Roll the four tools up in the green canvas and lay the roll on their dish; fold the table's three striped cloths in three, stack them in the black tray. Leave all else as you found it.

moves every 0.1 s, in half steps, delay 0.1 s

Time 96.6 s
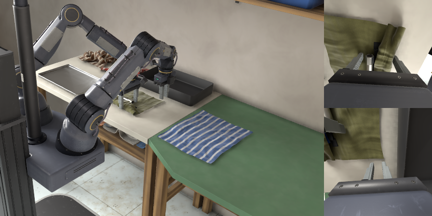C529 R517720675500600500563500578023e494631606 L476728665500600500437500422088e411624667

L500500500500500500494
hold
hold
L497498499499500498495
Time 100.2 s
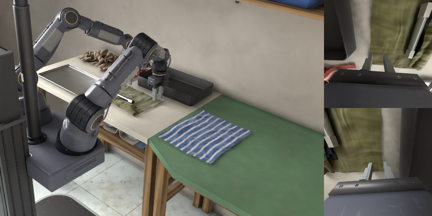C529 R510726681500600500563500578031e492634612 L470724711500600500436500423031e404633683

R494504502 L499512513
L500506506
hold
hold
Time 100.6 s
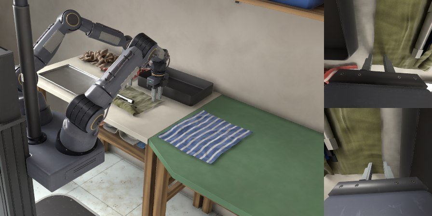C529 R509727682500600500563500578031e491634613 L471727713500600500436500423031e405636685

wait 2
R497500499 L499500498
R496506495 L497508497
R493512492 L496514495
R495512493 L497514497
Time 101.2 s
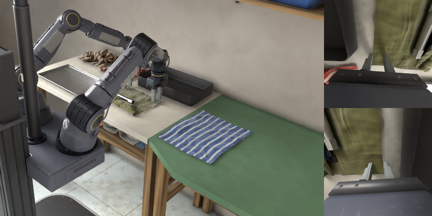C529 R509728681500600500563500578031e491634613 L470728713500600500436500423031e405636685

R499508496 L497508499
R499508496498500501497 L497508499500500500497
L497508499500500500496
R499506496 L497506499500500500509
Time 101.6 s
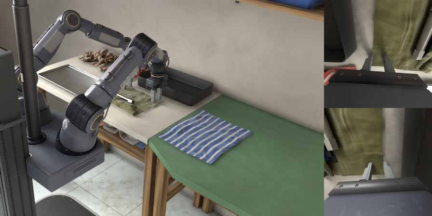C529 R509728681500600500563500577031e491634613 L470729713500600500436500423031e405636685

R499506496500500500504 L497506499500500500504
hold
hold
L497504499
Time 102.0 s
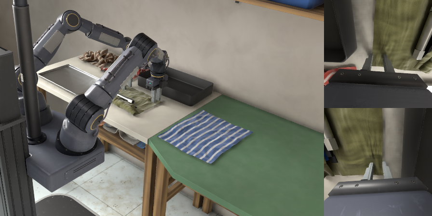C529 R509728681500600500563500577025e491634613 L470729713500600500436500423030e405636685

R497504497
hold
R499504496498500501497 L497504499501500502496
L497504497
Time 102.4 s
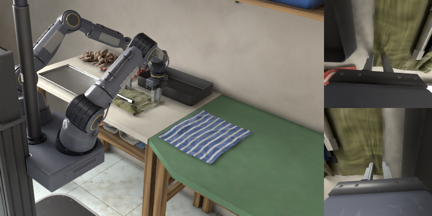C529 R509728681500600500563500577025e491634613 L470729713500600500436500423022e405636685

R496506495500500500492 L496504495500500500496
hold
R495504493498500501490 L496506495500500500496
R495504493 L494504496
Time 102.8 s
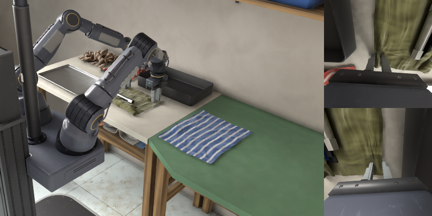C529 R508728681500600500563500577025e491634612 L470729713500600500436500423014e405636685

R495506493 L494504496500500500493
R495506493500500500491 L496504495498500501493
R495504493500500500492 L496506495
R495504493498500501495 L495506493
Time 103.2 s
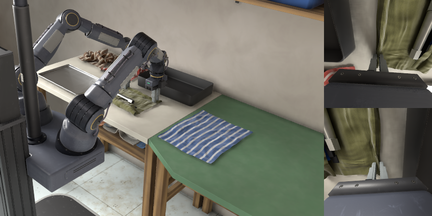C529 R508728680500600500564500577006e491634612 L470729712500600500436500423007e404636685

hold
R496506495
hold
hold
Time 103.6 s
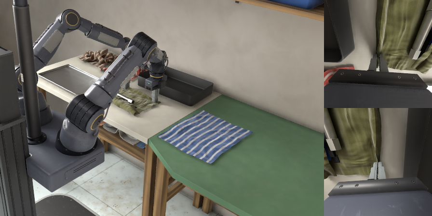C529 R507728680500600500564500577002e491633612 L469729712500600500436500423007e404635685

hold
R498498494 L494498496
R498492494500498500500 L493490494500498500500
R496482495 L493480492
R495472493 L492472490
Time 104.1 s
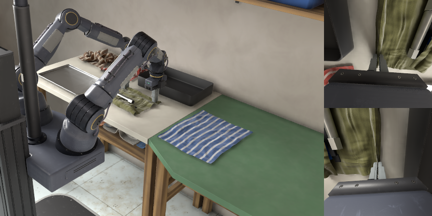C529 R507728679500600500563500578002e491633611 L469728711500600500437500423007e403635684

R491468488 L491468488
R490466487502500499500 L490466487502500499500
R488468486504500499500 L487466484504500499500
R487468484503500497500 L484468483504500499500
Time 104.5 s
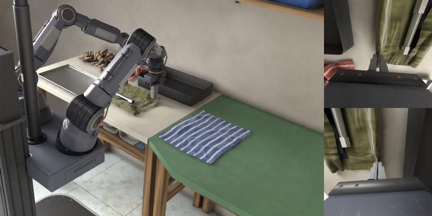C529 R506721677501600501563499578002e490628608 L467721709501600501437501422007e400630682

R486468482503500497500 L484470483503500497500
R486468480503500497500 L486468482503500497500
R483472479505500496500 L486470480505500496500
R482476477505500496500 L482474477
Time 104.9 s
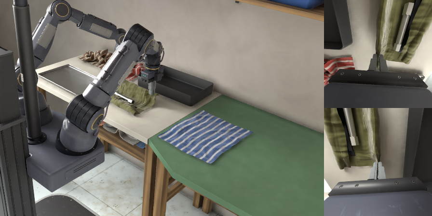C529 R503715673503600503563495578002e487622603 L464715705503600504437505423007e395624679

R481478475505500496500 L480480476505500496500
R479482474 L479482474505500496500
R478486472503500497500 L476486473506500498500
R478488472505500496500 L478488472506500498500
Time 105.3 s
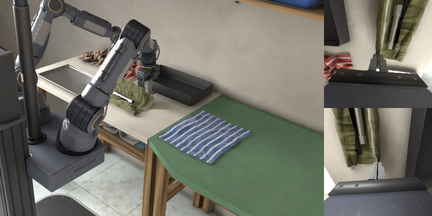C529 R499711668505600506563492577002e485617596 L460710700506600507437509423007e390618675

R478488472505500496500 L477490470505500496500
R476492473505500496500 L477492470503500497500
R475496471505500496500 L476496473505500496500
R477500470507500495500 L475500471505500496500
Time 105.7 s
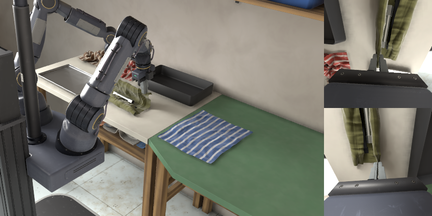C529 R494709663509599510562486577002e482612590 L455709694508599511437513423007e384613671

R477504470507500495500 L477504470505500496500
R477506470505500496500 L478506472505500496500
R478506472505500496500 L478506472507500495500
R478508472505500496500 L478506472507500495500
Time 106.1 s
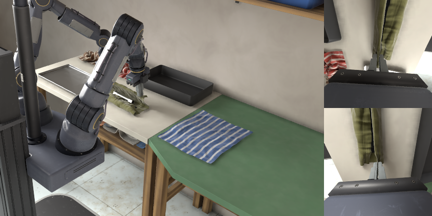C529 R489710657512598514562481576002e478608584 L450710689511598515438519424007e380610667

R475508471505500496500 L475508471505500496500
R475510471507500495500 L476510473505500496500
R478510472507500495500 L478510472507500495500
R479510474505500496500 L478510472507500495500
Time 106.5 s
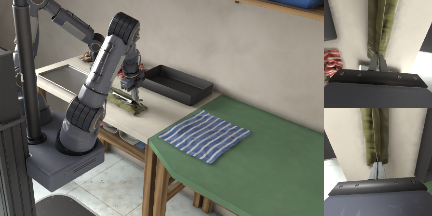C529 R484712651515597519561476575002e475606580 L446712683515597519439524425007e376607663

R478510472505500496500 L478510472505500496500
R478510472507500495500 L478510472505500496500
R481510473507500495500 L479510474505500496500
R482510477505500496500 L480510478505500496500
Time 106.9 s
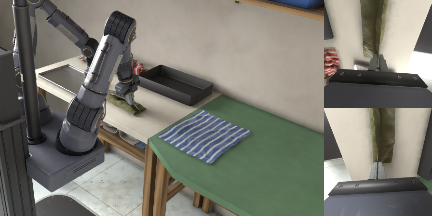C529 R480714645519595523560470574002e472604576 L441714677518596523440529426007e374605660

R484508483503500497500 L486508482505500496500
R488506486503500497500 L488506486
R491504488 L491506488504500499500
R493502492502500499500 L493504492
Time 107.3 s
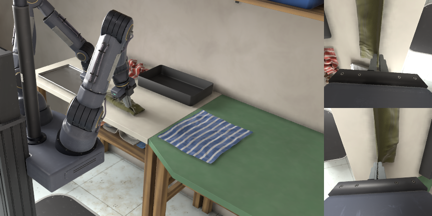C529 R477716642521594526559467573002e470603575 L439716674520594526440533427007e373604657

R496502495 L496502495
R499500496
hold
hold
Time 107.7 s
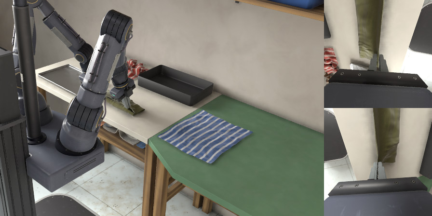C529 R477717641521594526559467573002e470603575 L438717673521594526440534427007e373603656

R496500495 L496498495
R493500492501500497500 L492498490499500498500
R488500487 L488500487
R485500484 L486500486
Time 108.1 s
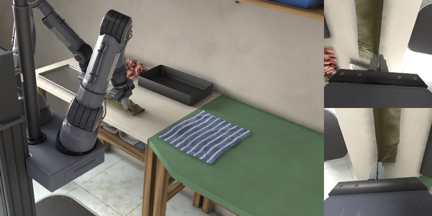C529 R476717640522594527559466573002e469602574 L437717672521594526441534427007e372603656

R485502484 L486502482502500499500
R486506482 L486506480
R487512484 L487512484
R488516487 L488516487
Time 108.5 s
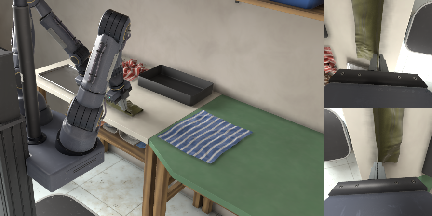C529 R473718637522594527559465573002e468602573 L434718669522594527441535427007e371603654

R494520491 L493520492
R496522495 L496522495
R499522498 L499522498
R500520500 L500520500
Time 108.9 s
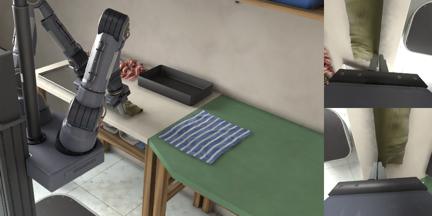C529 R472722636522594527559466573002e467602577 L433722667522594527441534427007e375603654

R503516501 L501516502
R501512502 L503510503
R501506502 L503508503
R501504502
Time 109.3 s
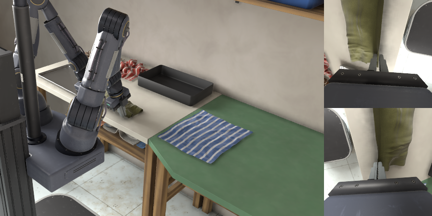C529 R472726636522594526559466573002e466603582 L434726668522594527441534427007e379604655

L500502500
R500500500
hold
hold
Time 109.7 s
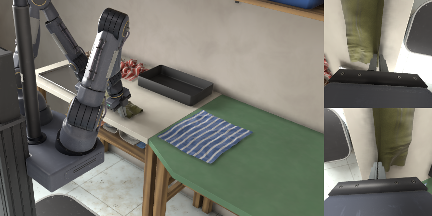C529 R473726637522594527559466573002e466603583 L434726668522594527441534427007e381604655

R499500498500500500514 L498498501500500500509
R500500500500500500516 L498498501500500500511
R499498498
R497496497 L499496496
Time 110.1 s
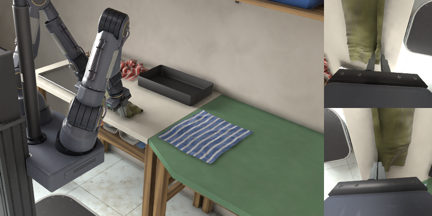C529 R473726637522594526559466573002e466603583 L434726669522594527441534427018e381604655

R496494495 L496492495
R495490493 L495490493
R494486491 L493486492498500501500
R493482492499502503500 L492484490496500501500
